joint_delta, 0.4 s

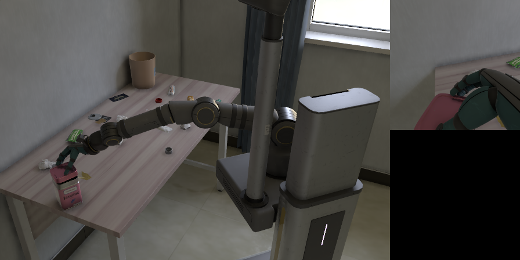R joints -66 72 14 38 -43 20 102, 292 702 146, -27 71 -66, 96 27 -10, 62, tips 13 -4 105, 18 67 105, 4 74 105. Torso joints 491. Camera -853 657 942, 80 -30 -52, -35 -94 1

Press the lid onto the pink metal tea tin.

R507528529462513513468485t500514502i500494499m500493499
